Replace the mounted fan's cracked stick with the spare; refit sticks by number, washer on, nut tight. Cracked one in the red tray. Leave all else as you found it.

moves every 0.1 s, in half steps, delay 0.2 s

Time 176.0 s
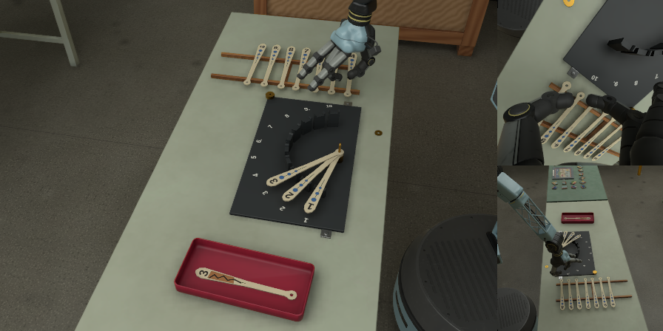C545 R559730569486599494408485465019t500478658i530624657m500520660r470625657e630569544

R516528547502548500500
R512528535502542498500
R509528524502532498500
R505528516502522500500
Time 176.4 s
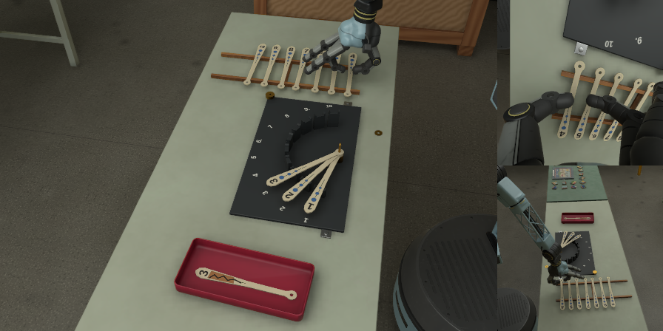C545 R565735583485599500401485504019t500478658i530624657m500520660r470625657e627572547

R506526510502512500500
R504522506500506500500
R500514502500504500500
R500508502
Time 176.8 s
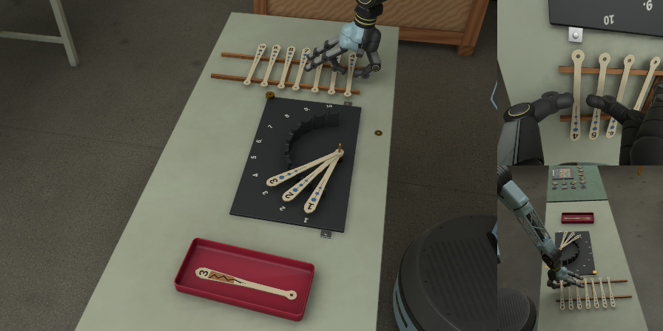C545 R566741587486599503403486522019t500478658i530624657m500520660r470625657e622575548

hold
hold
hold
hold
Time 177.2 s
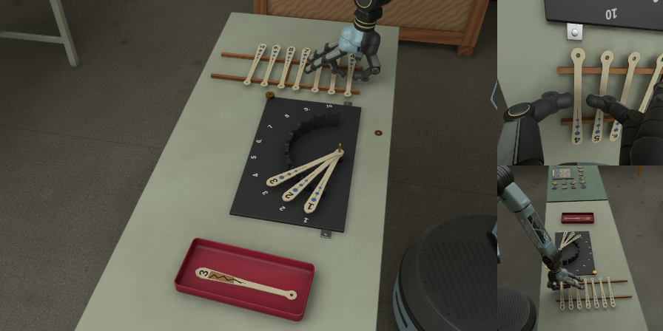C545 R566744588486599503404486524019t500478658i530624657m500520660r470625657e620576549

hold
R502510498500496500500t500504500m500496500
R502518496500494500500t500505500m500495500
R502516498500494500500t500505500m500495500
Rt500504500m500495500
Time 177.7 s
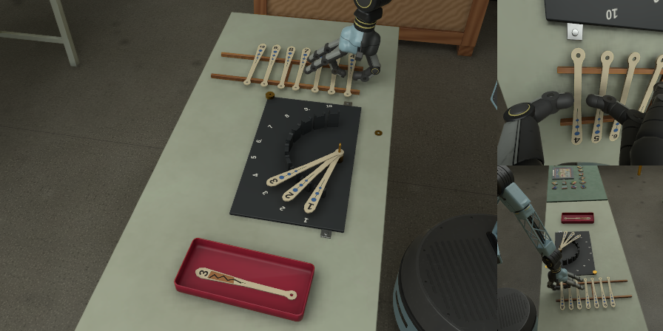C545 R566744588486599503404486522018t500478658i530624657m500519660r470625657e620576550

Rt500503500m500495500
Rt500503500m500495500
Rt500501500m500498500
R500498500t500501499i500499501m500497498r500499501
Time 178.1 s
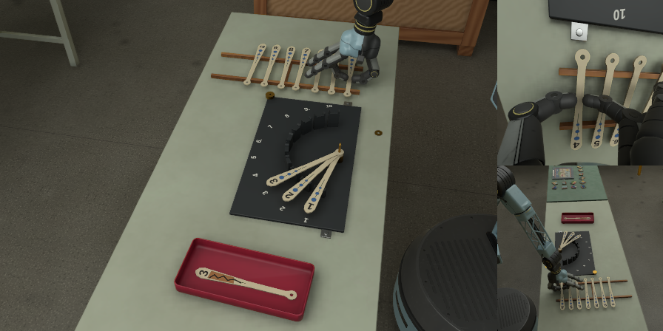C545 R566746587486599503403486520006t500483658i530624657m500513660r470625657e620577551

R500490500t500502497i500494505m500494496r500495504
R500480500t500503497i500493506m500493495r500493506
R500474500t500504498i500492506m500492496r500492506
R500474498i500492506r500492506
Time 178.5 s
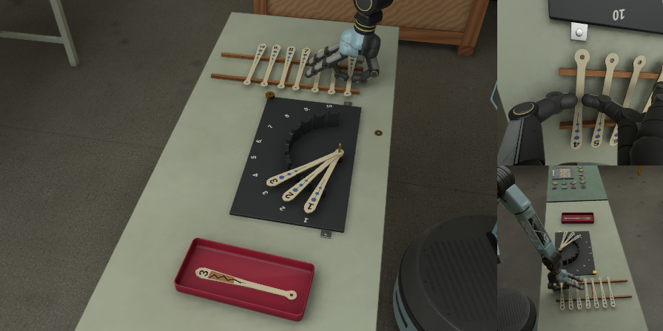C545 R566745587486599503403486520005t500483658i530623659m500512661r470623658e620577551

R500484500i500492506r500492506
Ri500492505r500492505
Ri500492505r500492505
Ri500492505r500492505
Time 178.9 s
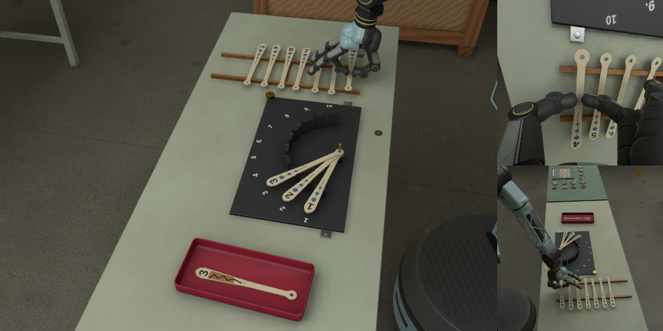C545 R566741587486599503403485520005t500484658i530613666m500512661r470613666e623574548

R500498498i500492505r500492504
R498488496500496500500i500492504m500492495r500492504
R496476492500492500500i500494503r500493504
R493466482500480500500i500495502
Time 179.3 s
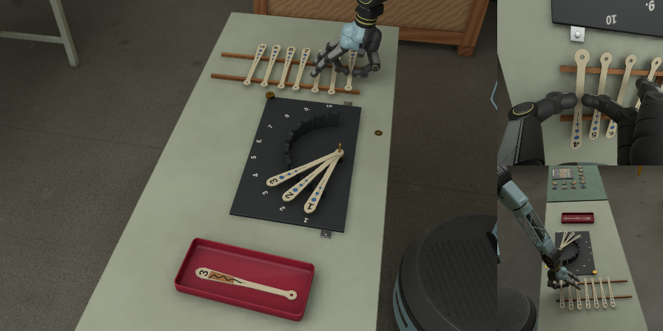C545 R566741587486599503403486520005t500484658i530603673m500512661r470603672e623574548

R489464473500470500500i500496502r500496502
R486466465500464500500
R484470461500462500500
R482474453498462500500
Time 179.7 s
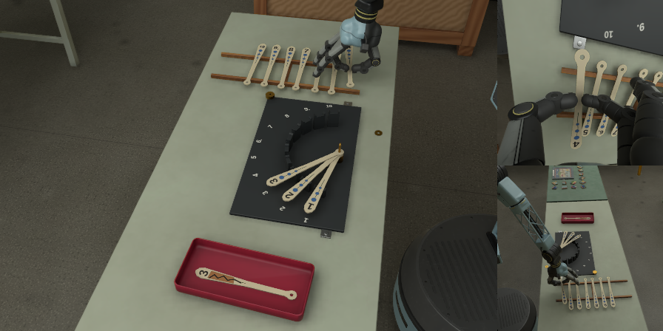C545 R565734584486599501401486507005t500484658i530596676m500512661r470596675e627571545

R479478447498462500500
R477480443498462502500
R475480439500460502500
R475482435500460500500
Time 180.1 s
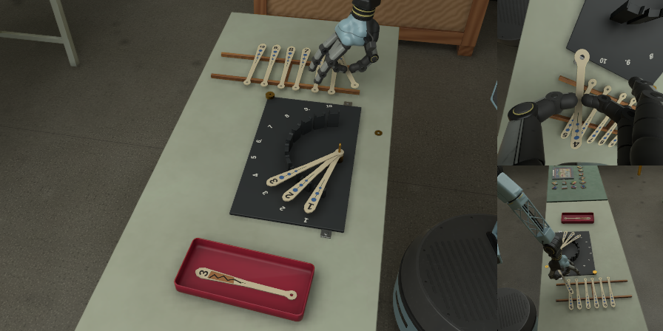C545 R561729574486599497403486479005t500484658i530594677m500512661r470595676e630568543

R471486431498462500500
R469488426498462502500
R470488424498462502500
R470490422498462500500
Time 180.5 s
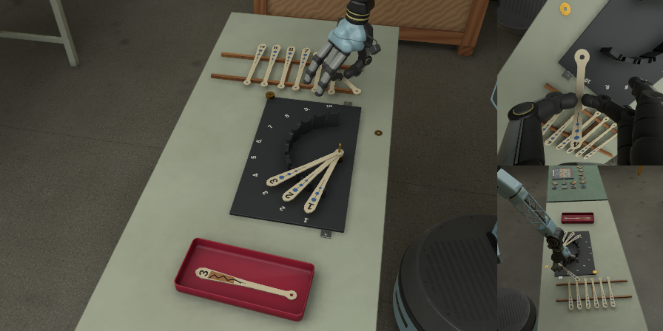C545 R556725560487599493413485452005t500484658i530594677m500512661r470595676e631567540

R468494422500462500500
R468496422500462500500
R470496422498462502500
R470498424498462502500
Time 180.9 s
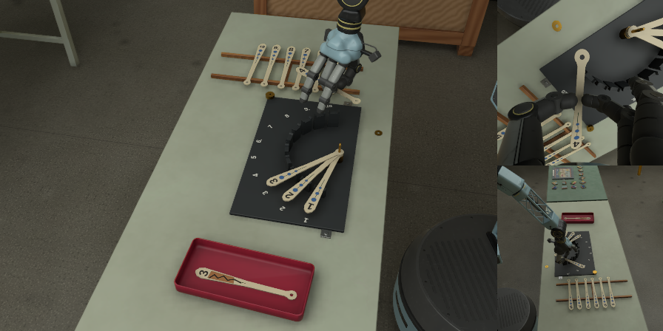C545 R549723544489599490430485430005t500484658i530594677m500512661r470595676e629567537

R469500426498462500500
R469502426498462500500
R471502431498462502500
R475504435498462502500
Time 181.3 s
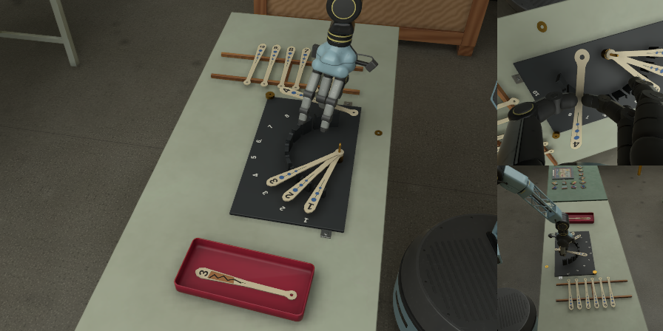C545 R543723528493599487452485413005t500484658i530594677m500512661r470595676e624569535

R475506439498462500500
R477508441498462500500
R478510449498462500500
R482510455498462502500
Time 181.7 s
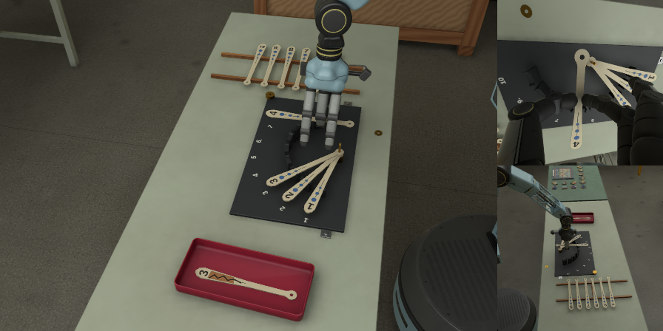C545 R537724514497599484478484404005t500484658i530594677m500512661r470595676e617572535

R484512461500462502500
R488512467500466502500
R491514476500474500500t500503499m500491494
R493516484498482500500
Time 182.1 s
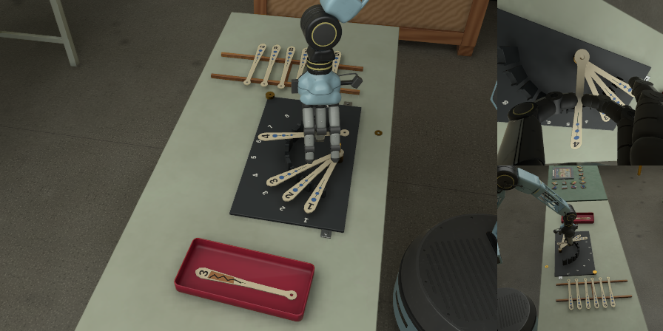C545 R533726504501599483506483402005t500484658i530594677m500512661r470595676e611576535

R496518490498490500500
R498514496500496500500
R500508500
R500504500
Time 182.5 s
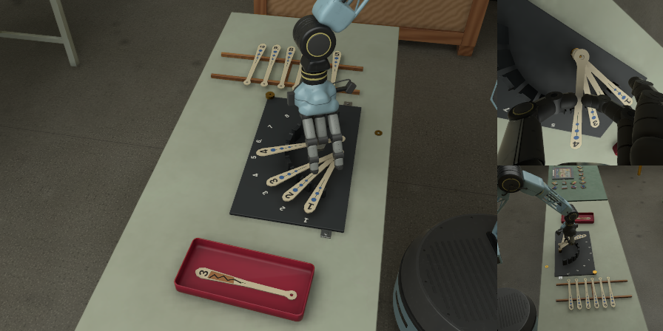C545 R532729500504599483521483404005t500483658i530594677m500512660r470595676e606580536

hold
hold
hold
hold
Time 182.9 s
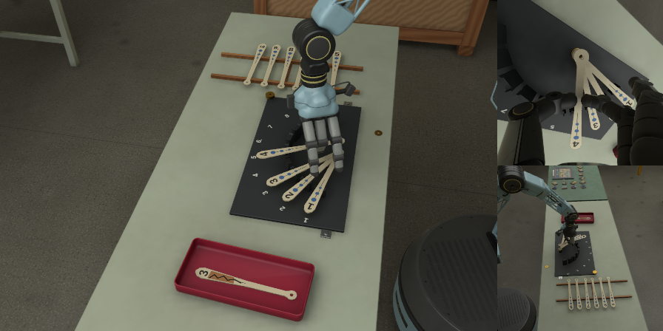C545 R531731500504599484521483404005t500483658i530594677m500512660r470595676e605581536

R502500500500498500500
R502504500
R502506500
R500508500
R500506498
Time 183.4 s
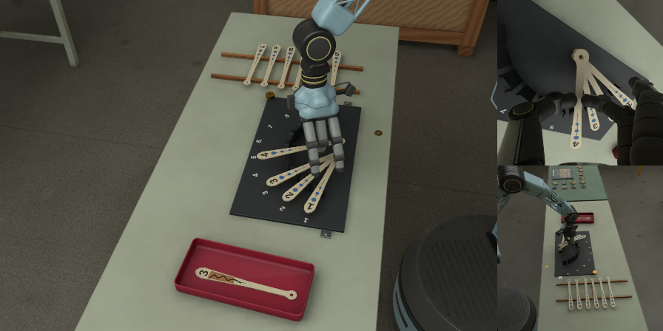C545 R532731500504599484522483404005t500483658i530594677m500512660r470595676e605581536

R500504498
R500502500
hold
hold
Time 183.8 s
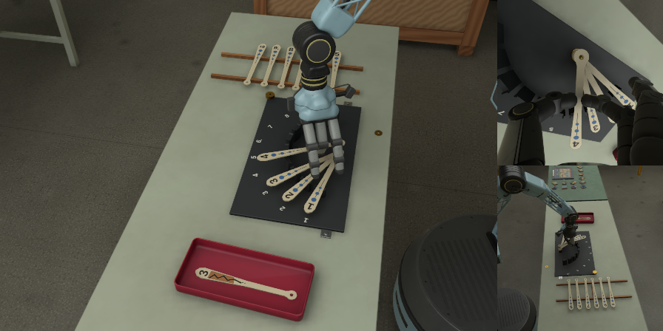C545 R532732500504599484522483404005t500483658i530594677m500512660r470595676e604581536

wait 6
R500502500
R500504500
R500506500
R500508500
R500512498
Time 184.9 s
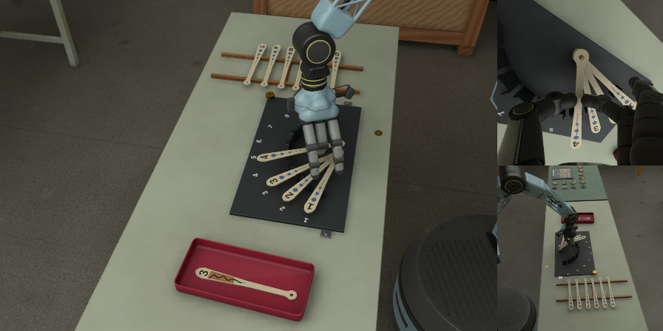C545 R532733500504599484522483404005t500483658i530594677m500512660r470595676e604582537

R500516498
R502518500
R502518502
R500512502
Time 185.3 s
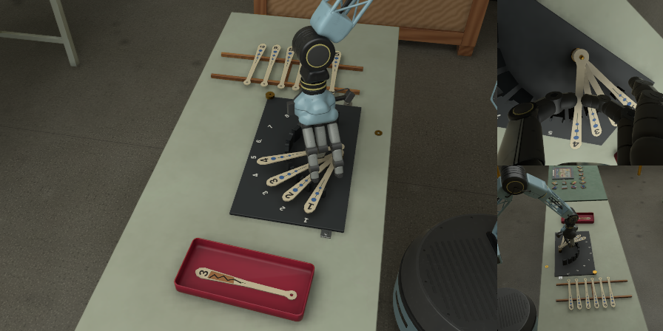C545 R532736500504599484522483404005t500483658i530594677m500512660r470595676e602583537

R500506500
R500504500
R500504500
hold
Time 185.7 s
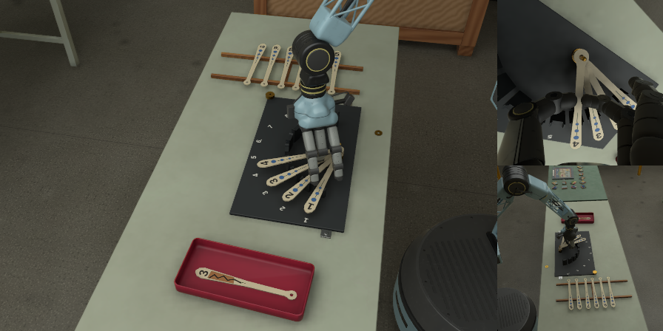C545 R532738500504599484522483404005t500483658i530594677m500512660r470595676e601584537

hold
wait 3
Rt500502499m500496498
R500502500t500501500m500499500
Rt500499500m500501500
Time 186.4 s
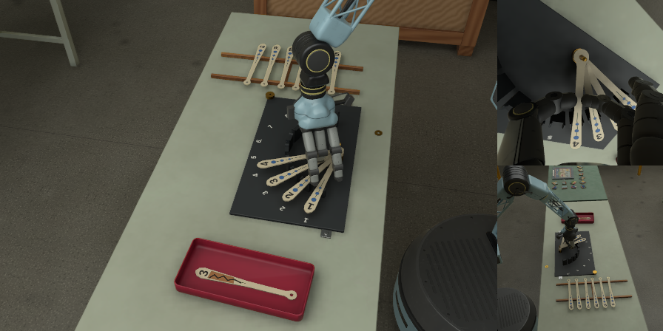C545 R532739500504599484522483404005t500483658i530594677m500512660r470595676e600585537

hold
R500500502t500498500m500502500
Rt500498500m500502500
Rt500495500i500504498m500506500r500504498
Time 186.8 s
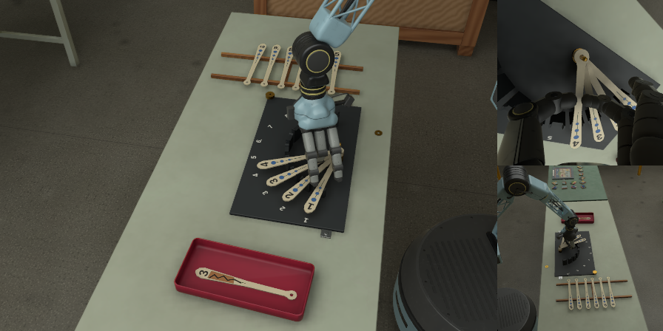C545 R532739500504599484522483404006t500483659i530594677m500512660r470595676e600585537

R500498500i500516491m500507500r500515492
R502486500i500517491r500517491
R502474504500504500500i500516490r500516490
R503468514500514500500i500515489r500514490
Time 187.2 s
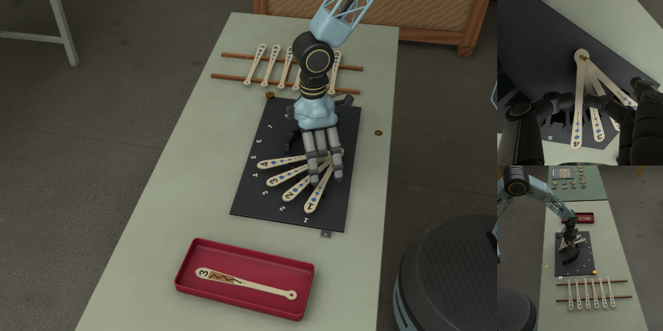C545 R532739500504599484522483404015t500479659i530600674m500517660r470600673e600585537

R505466522500524500500i500512490r500512491
R509470530500532500500i500508493
R510476537502536500500i500504496r500505496
R512482543502536500500
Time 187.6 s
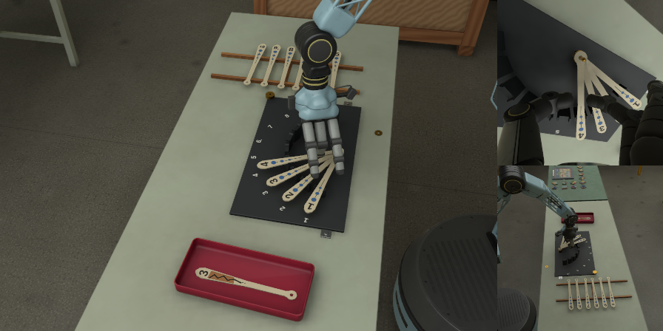C545 R532733503502599483513483402020t500477658i530620661m500520660r470620661e605581537

R512484547500536500500
R515486555500538498500i500501500
R517488561500538498500
R517490565502538500500
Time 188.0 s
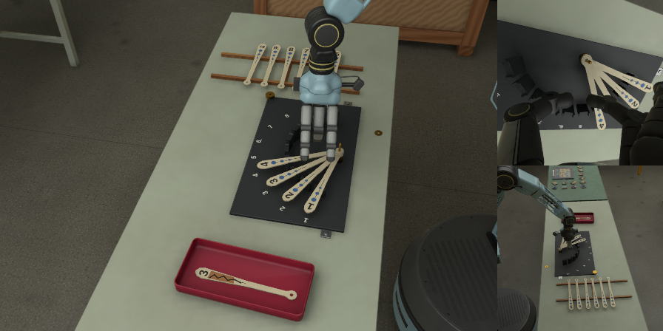C545 R535728511497599484487484402020t500477658i530624657m500520660r470625657e612576536

R517490567502536500500
R519492571500536500500
R518496575500538500500
R520498577502538498500
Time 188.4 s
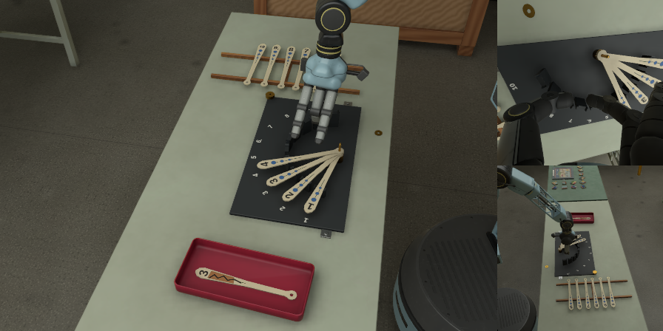C545 R538726525494599485460484410020t500477658i530625657m500520660r470625657e618572537

R520498577502536498500
R520500579502536500500
R522502579500538500500
R520506577500538500500
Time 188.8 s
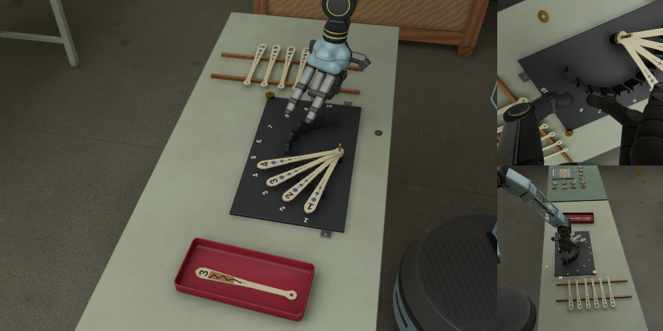C545 R542726540490599488437484424020t500477658i530625657m500520660r470625657e623570539

R520508577502538498500
R520510575502536498500
R519510573502536500500
R519514571502538500500
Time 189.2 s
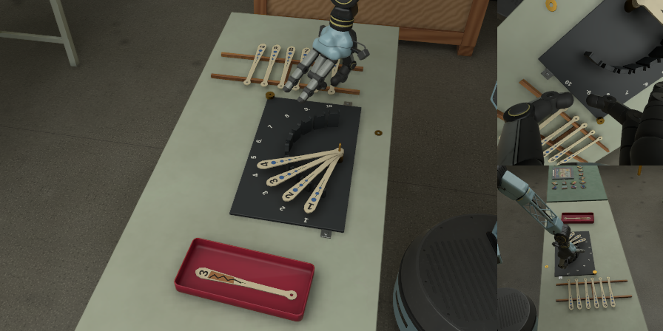C545 R547727557487599491418484444020t500477658i530625657m500520660r470625657e625570542

R519516569502538498500
R517518563500538498500
R515520557500536500500
R515522553502536500500
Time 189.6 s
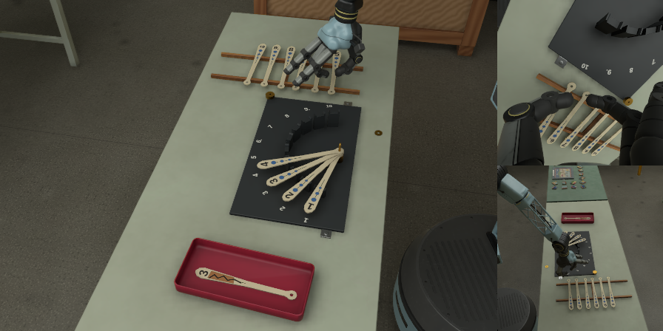C545 R550729572486599495406485469020t500477658i530625657m500520660r470625657e625572545

R512524547502538498500
R510526539502538498500
R508528534502534500500
R507528526502528500500
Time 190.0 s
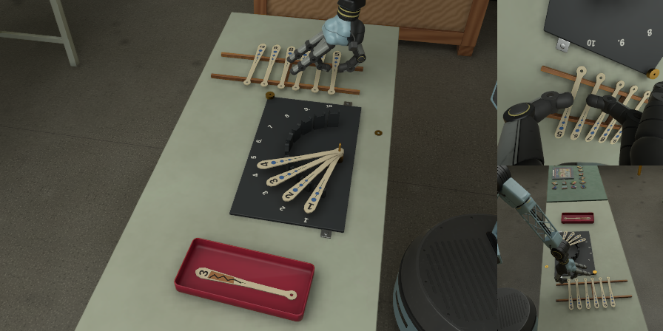C545 R554734584486599499401486496020t500477658i530625657m500520660r470625657e622574547

R505530518502520500500
R502528510502512500500
R504522506500506500500
R502514502
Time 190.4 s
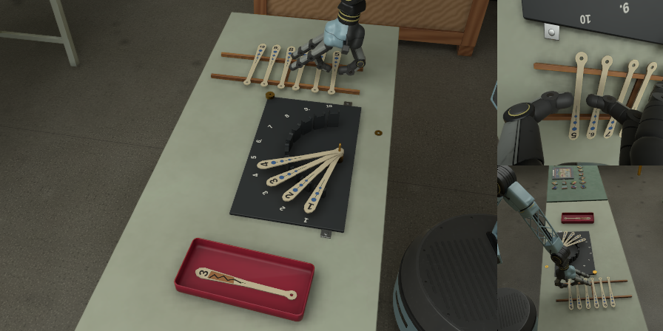C545 R555740590486599502402486516020t500477658i530625657m500520660r470625657e617578549

R500508500
hold
hold
hold
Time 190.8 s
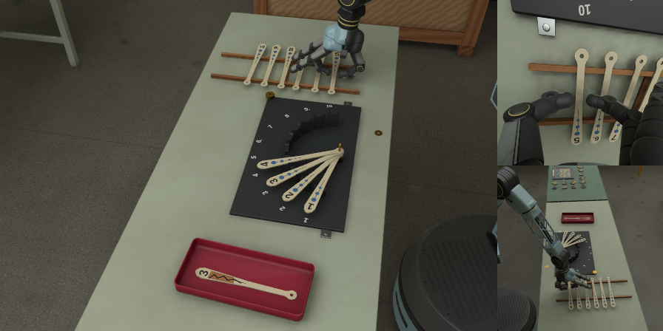C545 R555744591486599502403486519020t500477658i530625657m500520660r470625657e615580550

R500500500
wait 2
R498510500t500504500m500496500
R498518502t500506500m500495500
R498514502m500495500
Rt500504499m500494499
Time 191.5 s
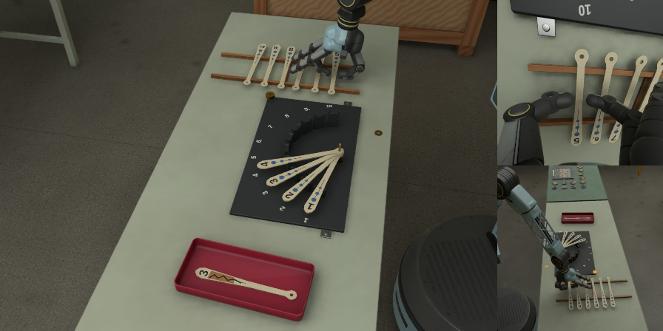C545 R555744591486599502403486519019t500478658i530625657m500520660r470625657e615580551

Rt500504499m500495499
Rm500495500
Rt500499500m500499500
Rt500501499i500499501m500496498r500498502
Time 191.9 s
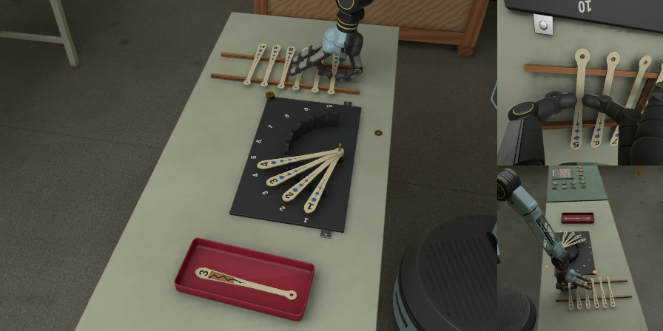C545 R555746591486599502403486519007t500483658i530625657m500513660r470625657e614581552

R500490500t500503498i500494505m500494496r500494505
R500480500i500491508m500494496r500492506
R500472500t500504498m500493496r500492506
R500474500i500492506r500492506
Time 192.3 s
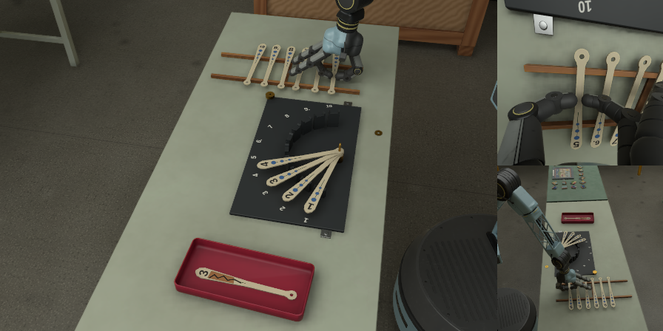C545 R555745591486599502403486519005t500483658i530623659m500512660r470623659e614581551

R500484500i500492506r500492505
Ri500492505r500492505
Ri500494504r500492505
Ri500496502r500492505
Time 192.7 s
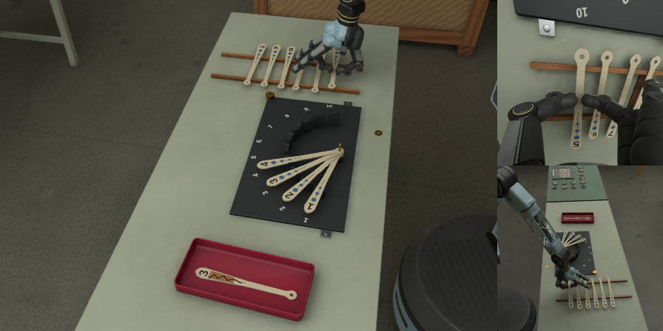C545 R555740591486599503403485519005t500483658i530613667m500512660r470612667e617578549

R500498498i500495503r500492505
R498488496500498500500i500495503r500491504
R496476492500492500500i500495503
R495464480500480500500m500492496r500495502
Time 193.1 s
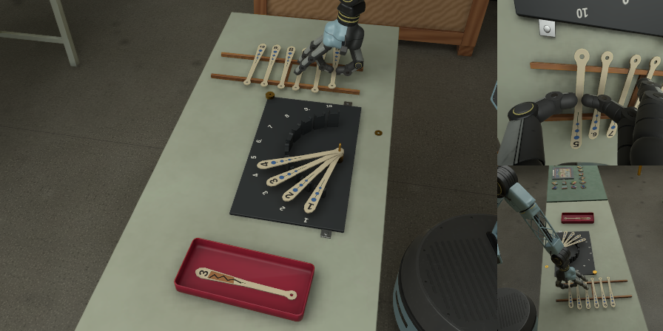C545 R555741591486599502403486519005t500483658i530605671m500512660r470602673e617578549

R491460470500470500500
R488462459500464500500
R486466451500462500500
R485472443500462500500
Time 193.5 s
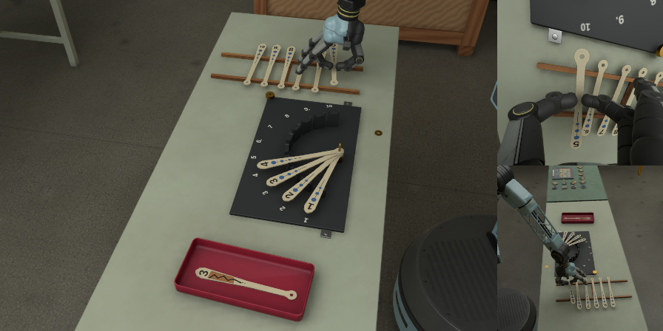C545 R554734587486599501401486506005t500483658i530601674m500512660r470595676e621575546

R483474437498462502500
R479478429498462502500
R480482423498462500500
R476484415500462500500
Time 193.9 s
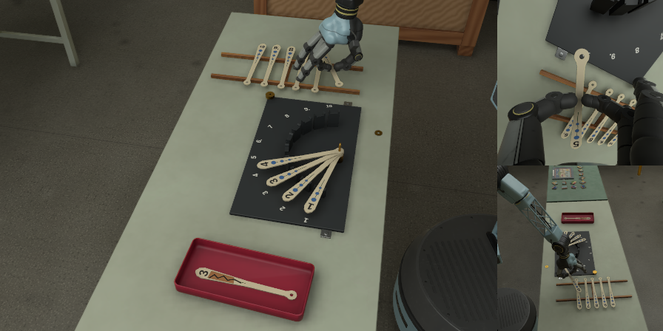C545 R550728575486599497403485478005t500483658i530601674m500512660r470594676e625571543

R476486415500462500500
R476488413498462500500
R474490411498462500500
R474494411498462502500
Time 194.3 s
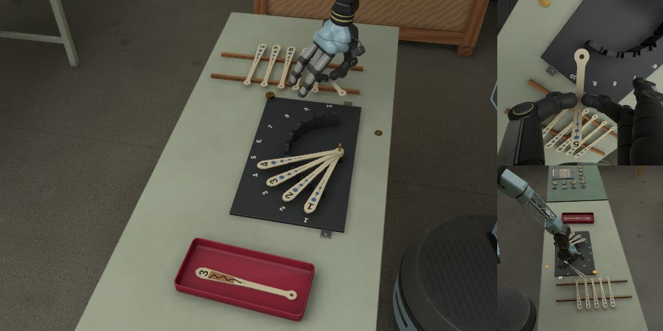C545 R546724558487599493413485452005t500483658i530601674m500512661r470594676e626569539

R474496411498462502500
R476498413498462500500
R476500415498462500500
R478504419498462500500
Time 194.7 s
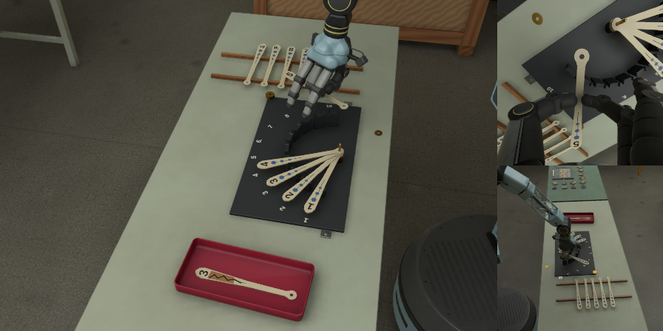C545 R540723539489599489430485430005t500483658i530601674m500512661r470594676e623569535

R480506425498462502500e475510487
R481508429498462502500e475512489
R483510435498462500500e474516497
R485512445498462500500e472518505
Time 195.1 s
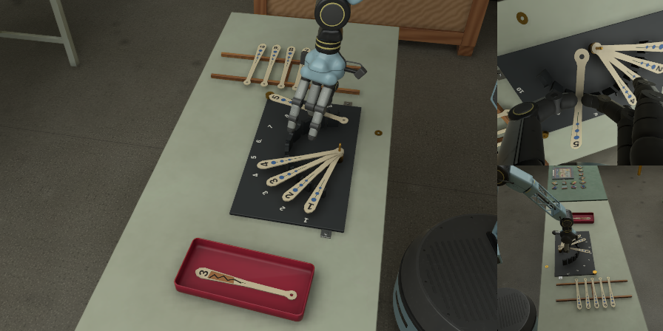C545 R536724522493599486452484414005t500483658i530601674m500512661r470594676e618571532

R486512453498464502500e474518507
R490512461498468502500
R491514474500474500500
R495518482500482500500
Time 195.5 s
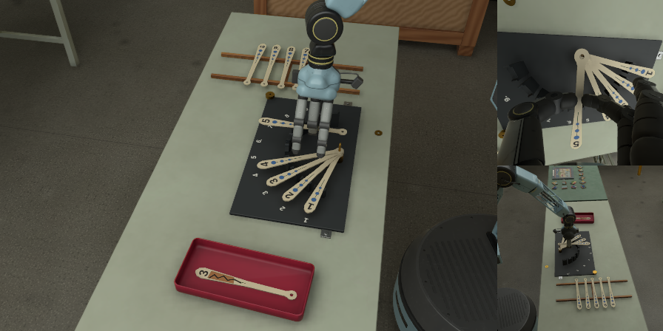C545 R532726510497599484478483404005t500483658i530601674m500512661r470594676e613574532

R497520488
R498514496498498502500
R500508500
R502504502500500500500
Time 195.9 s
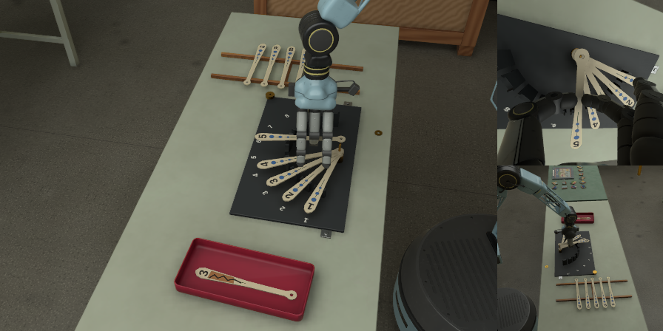C545 R531730505499599484491483402005t500483658i530601674m500512661r470594676e608577533

hold
hold
hold
hold
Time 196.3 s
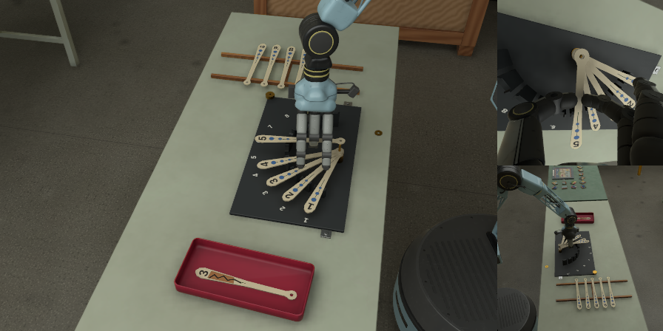C545 R531731505499599483492483402005t500483658i530601674m500512661r470594676e608578533

hold
R500502498500498500500
R500504498
R500506500500498500500
R500508500
R500506500
